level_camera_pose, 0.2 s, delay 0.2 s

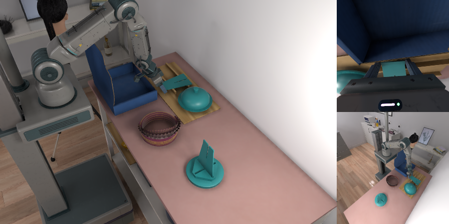R -40 1066 1269, 37 91 18, -44 0 90, 70. Base. Camera 1097, 0 70 71, 100 0 0
R490766567537591518456500590070 B500500500

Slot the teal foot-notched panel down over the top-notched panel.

R490767567537591518456500590055
